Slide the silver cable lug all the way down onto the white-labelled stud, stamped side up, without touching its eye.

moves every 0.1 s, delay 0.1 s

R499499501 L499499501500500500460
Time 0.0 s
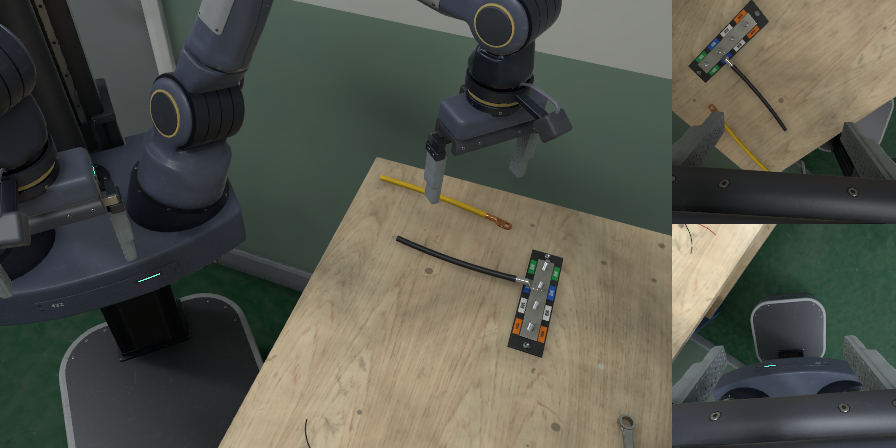C548 R436624350500600500407500462110e363562381 L546634391500600500407500462110e488566443

L501502501500498500460
L506507503500496500460
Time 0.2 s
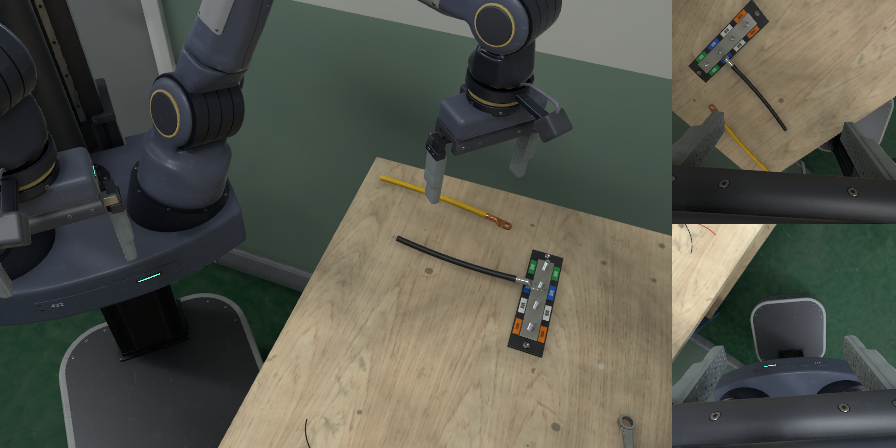C548 R436624350500600500407500462110e363562381 L546634391500600500407500462110e488566443

R498500500 L512514505499493499460
L518521506499489499460
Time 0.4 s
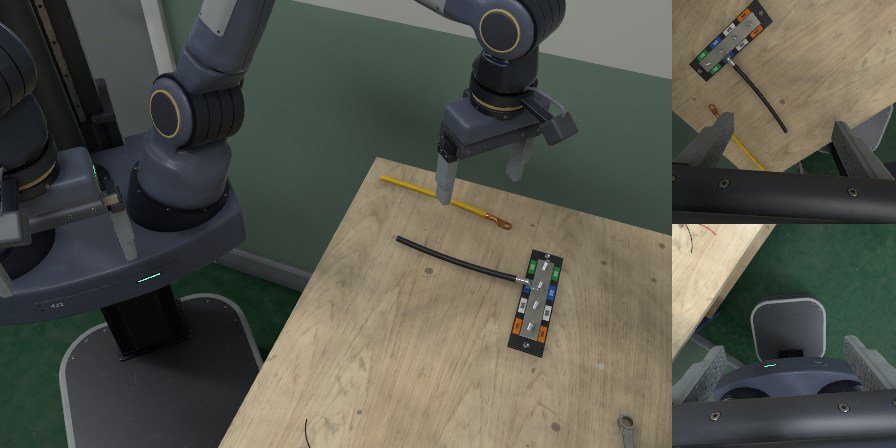C548 R436624350500600500407500462110e364562381 L548637391500600500409500458085e489567442

L522527507499486499466
L525532508499484498500
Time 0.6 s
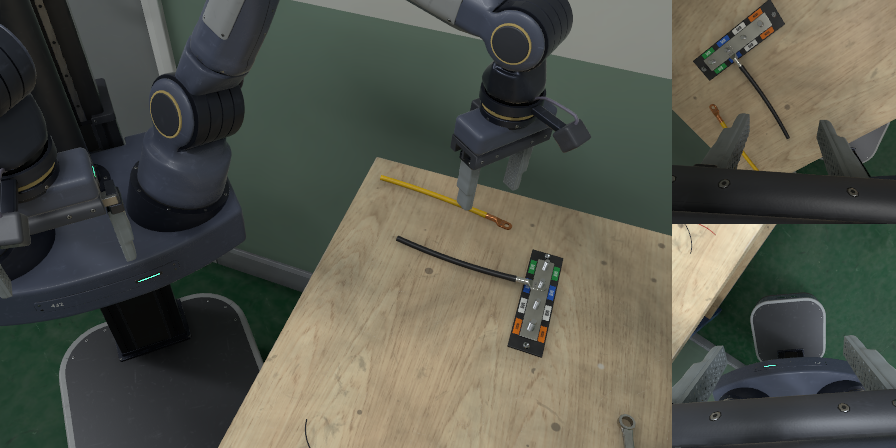C548 R436624350500600500407500462110e363562381 L553642393500600499413500450056e491568441

L525534508499483498500
L524537508499482498500
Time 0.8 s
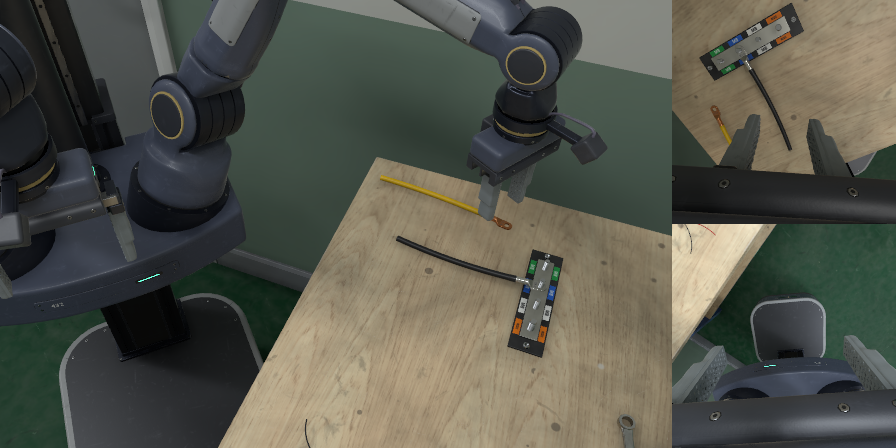C548 R436624350500600500407500462110e363562381 L559649394502600499420501440044e494569438

L521538507498483498500
L519539507498483498500
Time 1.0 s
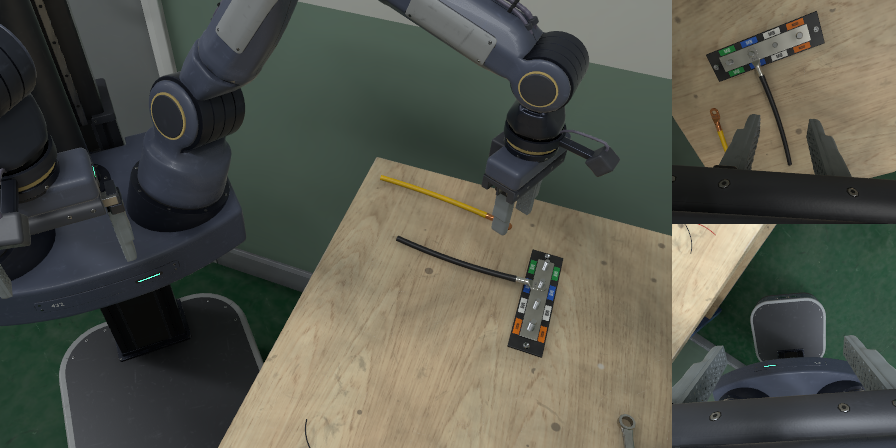C548 R436624350500600500407500462110e363562381 L564658396503600498429501430044e498572435

L517540506499482498500
L514540505499483498500
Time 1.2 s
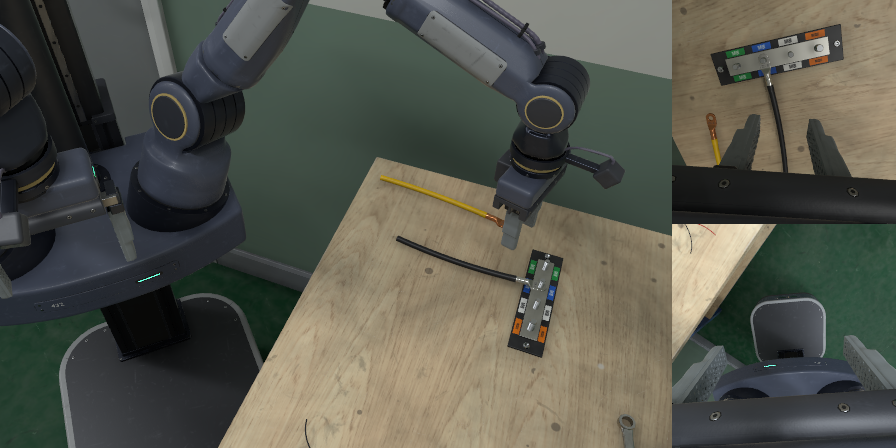C548 R436624350500600500407500462110e363562381 L568667397504600498438501421044e502575433

L511538504499485498500
L507530503499488499500
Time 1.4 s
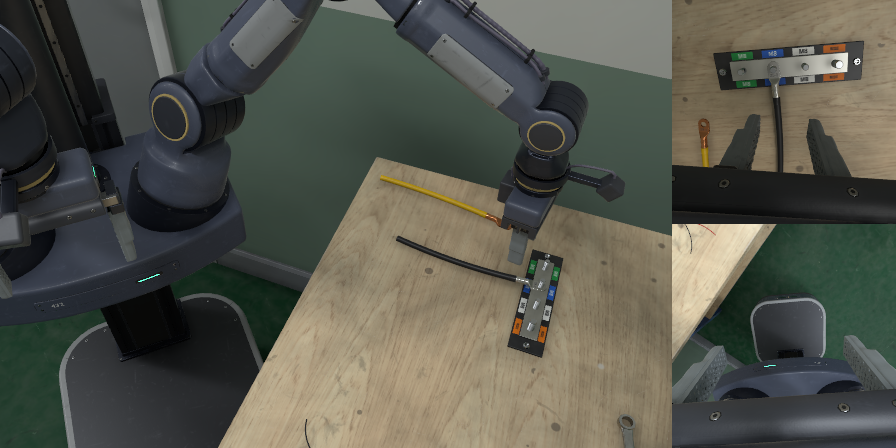C548 R436624350500600500407500462110e363562381 L571676398506600498449501414044e505578430

L504522502499490499500
L502515502499493499500
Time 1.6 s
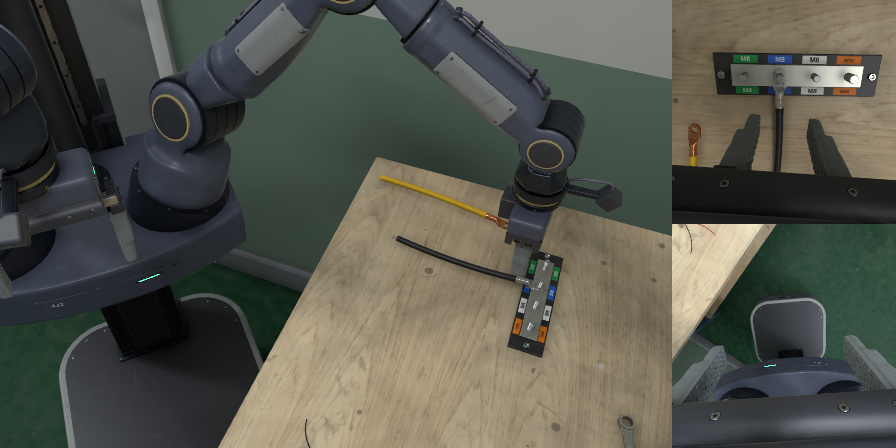C548 R436624350500600500407500462110e363562381 L573682398506600498456500410044e508581428

L500509501
L500504500500498499500
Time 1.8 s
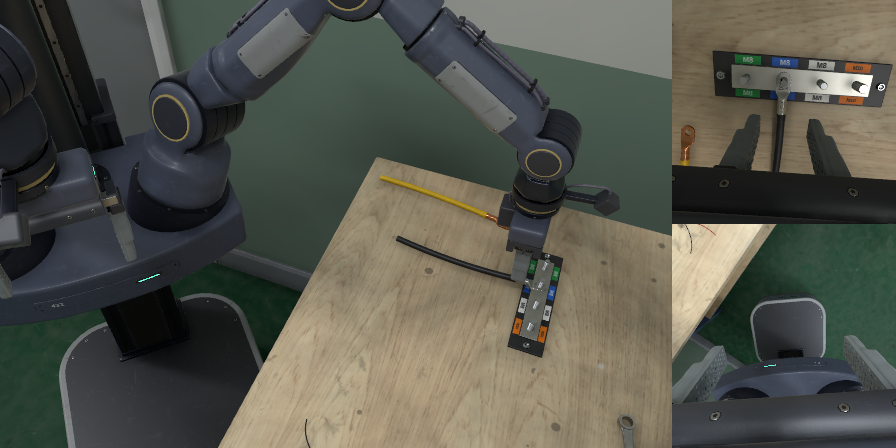C548 R436624350500600500407500462110e363562381 L573685399507600497460500408044e510583427

hold
hold
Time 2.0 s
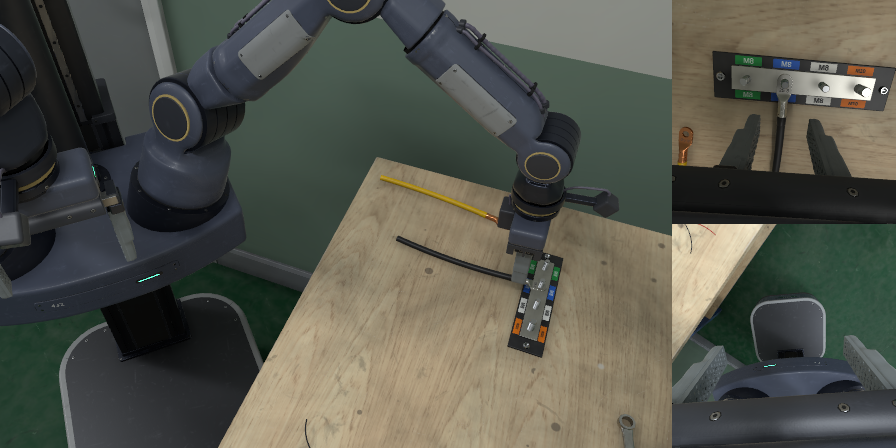C548 R436624350500600500407500462110e363562381 L574686398507600498462501408044e510583427

L499499501
hold
hold
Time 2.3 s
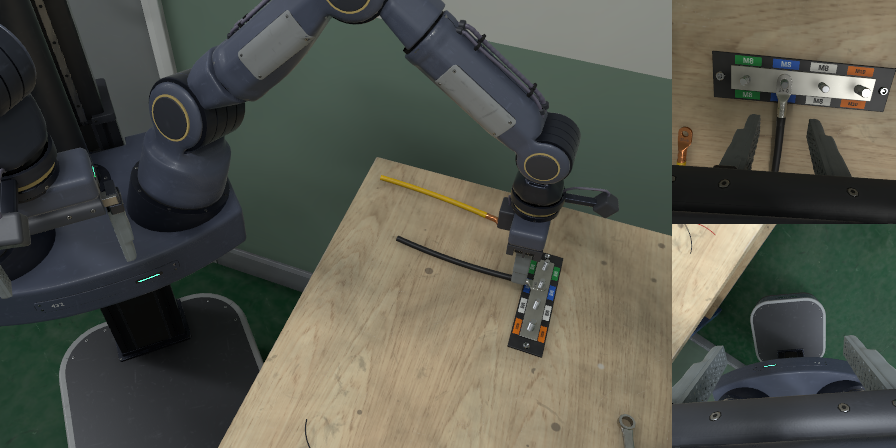C548 R436624350500600500407500462110e363562381 L574686398507600498462501408044e510583427

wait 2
L498498501
hold
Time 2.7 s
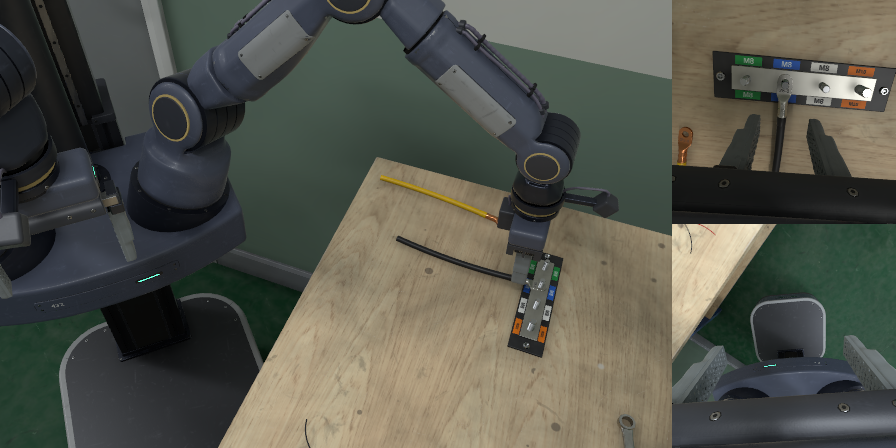C548 R436624350500600500407500462110e363562381 L574686399507600498461501408044e510583427

L498498500
hold
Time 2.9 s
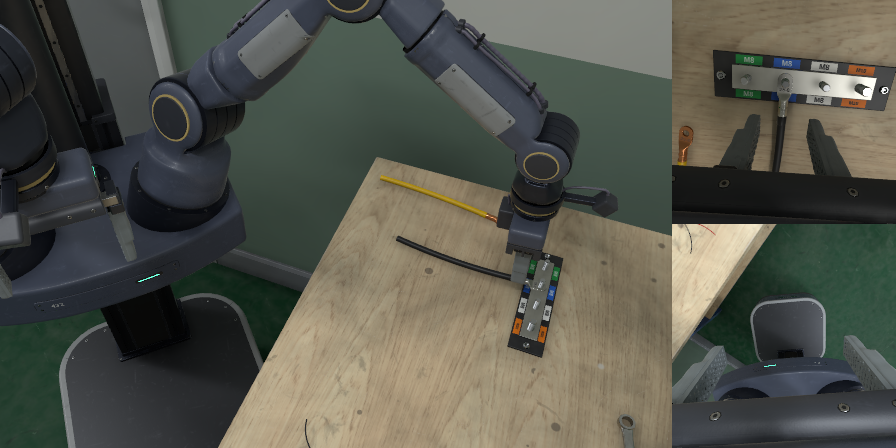C548 R436624350500600500407500462110e363562381 L573686399507600498461501408044e510583427

hold
L500504501500500500480
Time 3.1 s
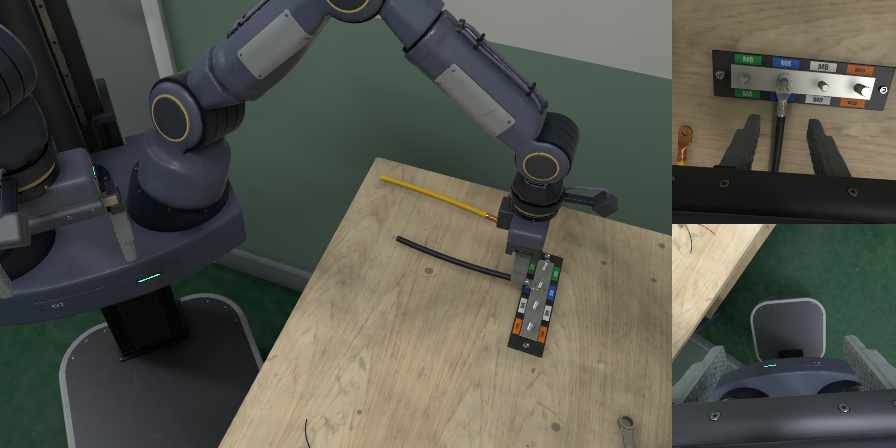C548 R436624350500600500407500462110e363562381 L573686398507600498461501408044e510583427

L502509501
L502514500
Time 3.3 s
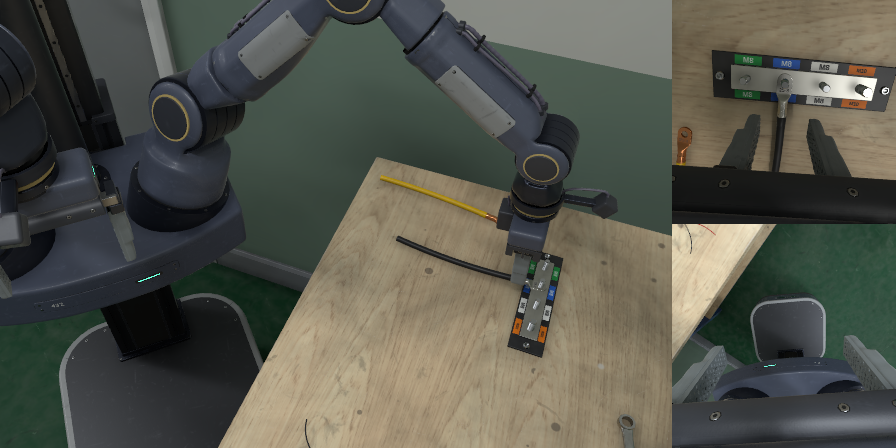C548 R436624350500600500407500462110e363562381 L574687399507600498461501408044e510583427

L502515500
L501513500
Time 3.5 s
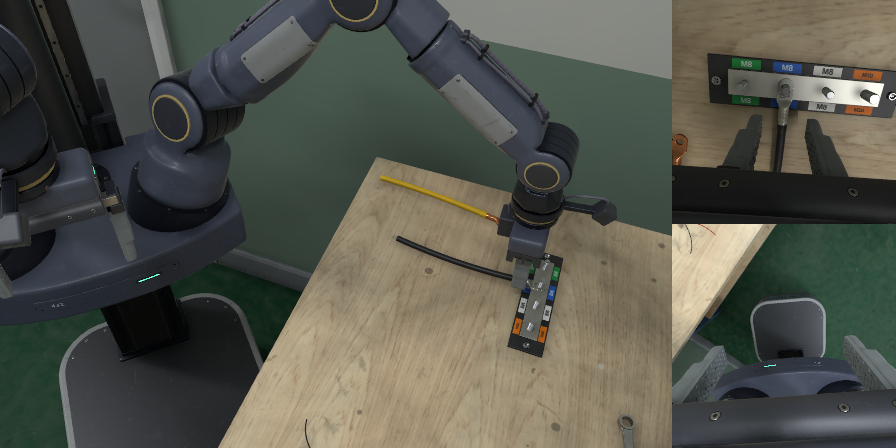C548 R436624350500600500407500462110e363562381 L574691398507600498461501408033e512585426

L500509501
L499505501
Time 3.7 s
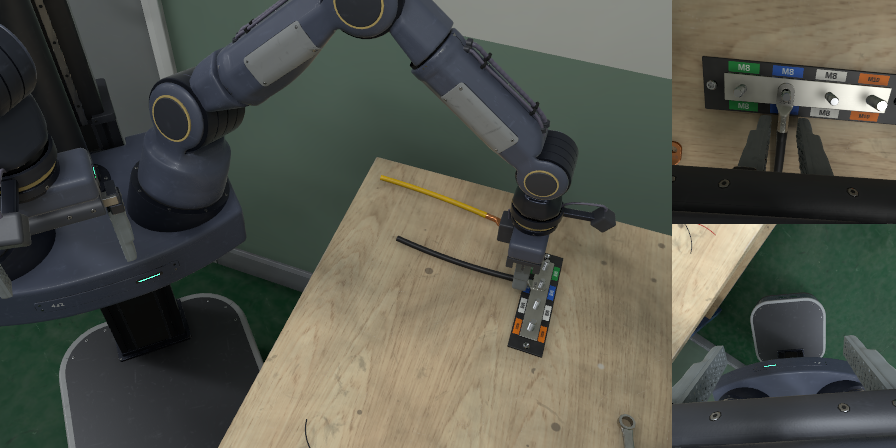C548 R436624350500600500407500462110e363562381 L575693398507600498461501408024e513587425

L498502501499501500500
hold
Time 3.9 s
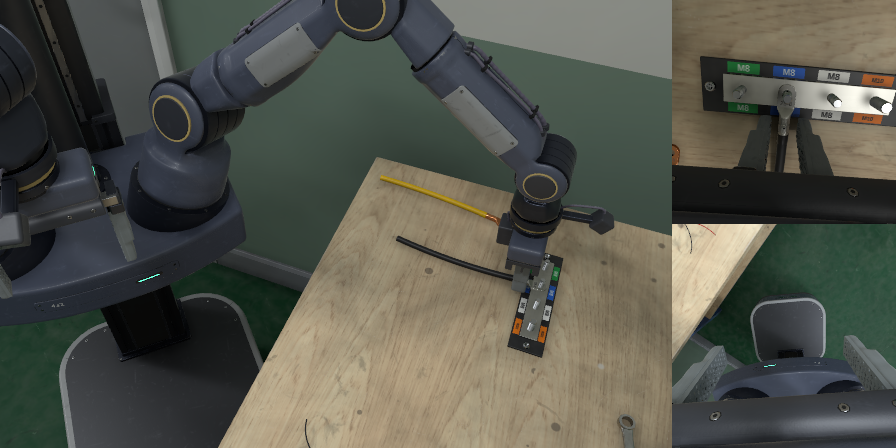C548 R436624350500600500407500462110e363562381 L575695398507600497461500408024e514588425

L499499500
hold
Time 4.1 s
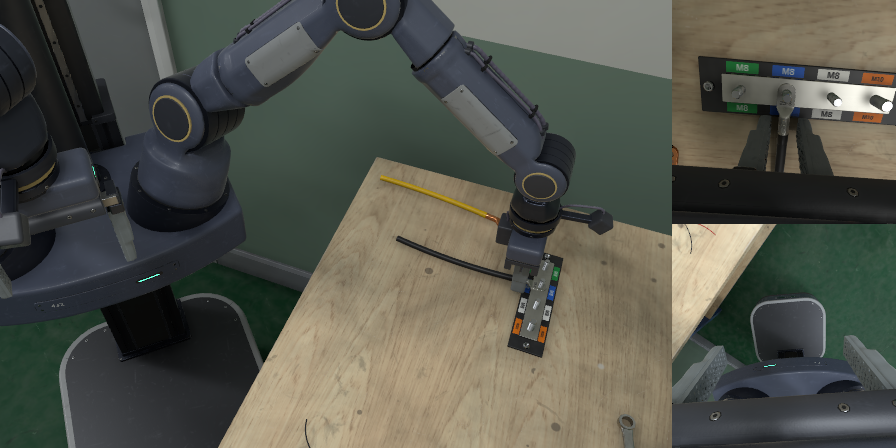C548 R436624350500600500407500462110e363562381 L575695398507600497461500408024e514588425

hold
L499499501500500500476
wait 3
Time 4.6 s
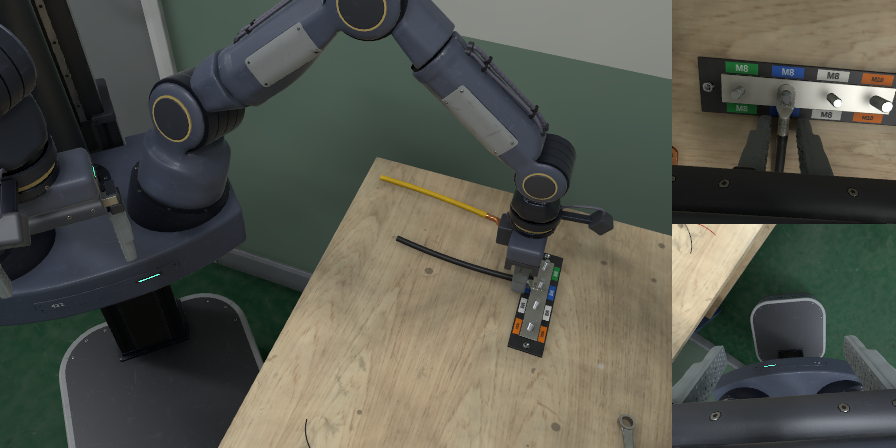C548 R436624350500600500407500462110e363562381 L575695398507600497461500408024e514588425

hold
hold
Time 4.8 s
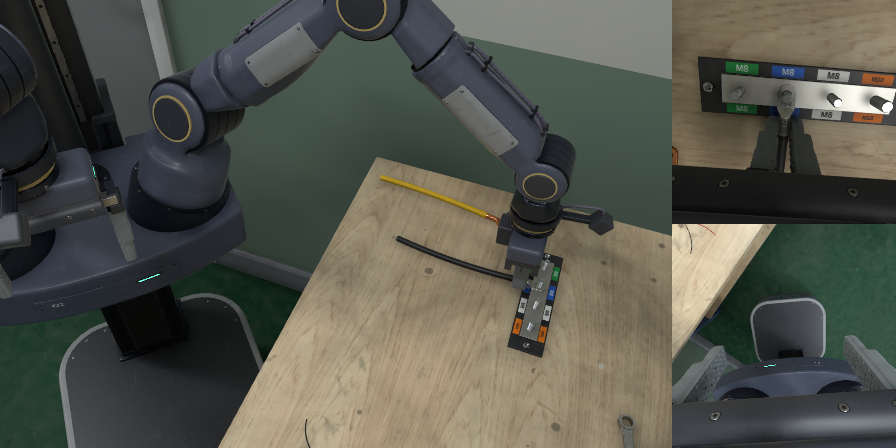C548 R436624350500600500407500462110e363562381 L575695399507600497461500408009e514588425

L499498500
L499497500
L499495500501500500500
